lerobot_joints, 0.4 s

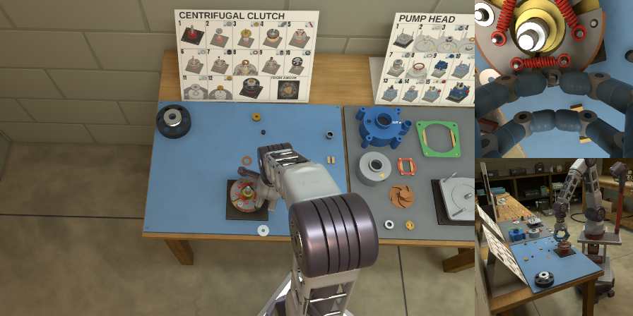R joints 39 10 136 0 34 27, 577 -225 65, 0 0 -100, 39 -92 0, 9, tips 18 -13 131, 18 12 131, -18 7 130, -18 -5 130. Torso joints 346. Base. Camera 400 123 1199, 26 -31 -92, -77 -64 0
{"j1.pos": 39.4, "j2.pos": 9.7, "j3.pos": 136.3, "j4.pos": 0.2, "j5.pos": 34.0, "j6.pos": 27.2, "grip.pos": 7, "thumb_x.pos": 18.4, "thumb_y.pos": -13.1, "thumb_z.pos": 131.1, "index_x.pos": 18.4, "index_y.pos": 12.4, "index_z.pos": 130.8, "middle_x.pos": -18.4, "middle_y.pos": 6.7, "middle_z.pos": 129.7, "ring_x.pos": -18.4, "ring_y.pos": -4.9, "ring_z.pos": 130.0, "t1.pos": 346.4, "forward.pos": 0.0, "left.pos": 0.0, "turn_left.pos": 0.0}

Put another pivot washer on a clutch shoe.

{"j1.pos": 39.4, "j2.pos": 9.8, "j3.pos": 136.3, "j4.pos": 0.2, "j5.pos": 33.8, "j6.pos": 27.3, "grip.pos": 10, "thumb_x.pos": 18.4, "thumb_y.pos": -15.2, "thumb_z.pos": 131.1, "index_x.pos": 18.4, "index_y.pos": 13.4, "index_z.pos": 130.8, "middle_x.pos": -18.4, "middle_y.pos": 7.7, "middle_z.pos": 129.7, "ring_x.pos": -18.4, "ring_y.pos": -5.9, "ring_z.pos": 130.0, "t1.pos": 346.4, "forward.pos": 0.0, "left.pos": 0.0, "turn_left.pos": 0.0}
